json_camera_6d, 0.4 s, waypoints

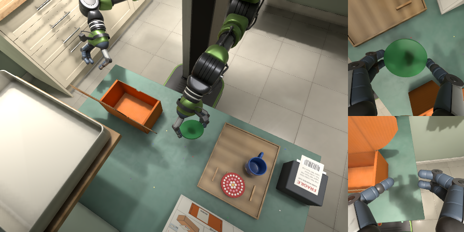R -344 -214 770, -33 85 41, -86 -45 24, 45, tips 0 -32 129, 12 31 131, -12 30 130. L 64 46 659, 12 68 72, -87 42 -25, 83, tips 0 50 145, 12 -50 147, -12 -50 146. Base. Camera 753, -5 -40 -91
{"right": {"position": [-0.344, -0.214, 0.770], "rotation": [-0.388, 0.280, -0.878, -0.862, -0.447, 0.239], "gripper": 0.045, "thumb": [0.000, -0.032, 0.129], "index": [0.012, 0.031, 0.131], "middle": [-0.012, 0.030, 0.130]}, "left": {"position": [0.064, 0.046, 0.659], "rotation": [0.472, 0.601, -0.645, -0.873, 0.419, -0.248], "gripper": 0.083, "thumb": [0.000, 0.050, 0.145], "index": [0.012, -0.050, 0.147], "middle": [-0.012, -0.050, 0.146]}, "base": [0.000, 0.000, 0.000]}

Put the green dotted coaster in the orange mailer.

{"right": {"position": [-0.344, -0.214, 0.770], "rotation": [-0.388, 0.280, -0.878, -0.862, -0.447, 0.238], "gripper": 0.045, "thumb": [0.000, -0.032, 0.129], "index": [0.012, 0.031, 0.131], "middle": [-0.012, 0.031, 0.130]}, "left": {"position": [-0.027, -0.016, 0.673], "rotation": [-0.061, 0.739, -0.671, -0.998, -0.021, 0.067], "gripper": 0.068, "thumb": [0.000, 0.037, 0.145], "index": [0.012, -0.041, 0.147], "middle": [-0.012, -0.040, 0.147]}, "base": [0.000, 0.000, 0.000]}
